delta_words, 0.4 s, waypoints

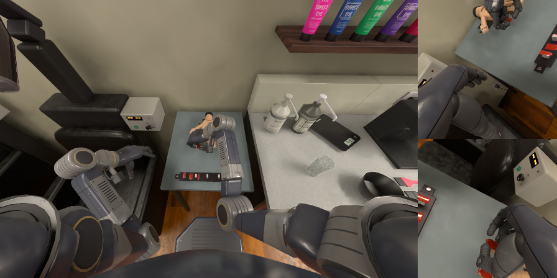R -56 602 370, 1 100 0, -96 1 28, 7, tips 18 31 107, 18 62 108, 7 44 72, -9 40 62, -22 39 56. L -284 549 255, 0 100 0, -50 0 -87, 96, tips 15 12 123, 21 -106 124, 4 -106 125, -12 -107 122, -28 -104 102. Base. Head 0 54. Camera 663, 0 81 58, 100 0 0

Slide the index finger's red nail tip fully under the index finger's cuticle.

R left 1 down 1 tipaway 0 close 3t499503500i500497500m500500502r499500503l500500503 L right 0 E500500
